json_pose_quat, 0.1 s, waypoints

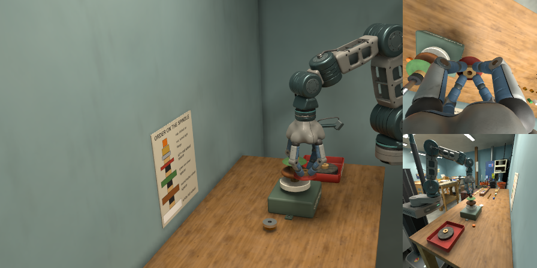R 457 282 187, 1 1 -100, 42 91 1, 24, tips 0 -21 156, 20 0 156, 0 22 157, -23 0 157. Base. Camera 217 1485 724, 41 -86 -32, -91 -41 -8
{"arm": {"position": [0.457, 0.282, 0.187], "rotation": [0.002, 0.214, 0.977, 0.004], "gripper": 0.024, "thumb": [0.000, -0.021, 0.156], "index": [0.020, 0.000, 0.156], "middle": [0.000, 0.022, 0.157], "ring": [-0.023, 0.000, 0.157]}, "base": [0.000, 0.000, 0.000]}

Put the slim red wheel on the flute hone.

{"arm": {"position": [0.469, 0.255, 0.237], "rotation": [0.000, 0.218, 0.976, 0.001], "gripper": 0.010, "thumb": [0.000, -0.011, 0.152], "index": [0.006, 0.000, 0.148], "middle": [0.000, 0.005, 0.149], "ring": [-0.004, 0.000, 0.148]}, "base": [0.001, 0.000, 0.000]}
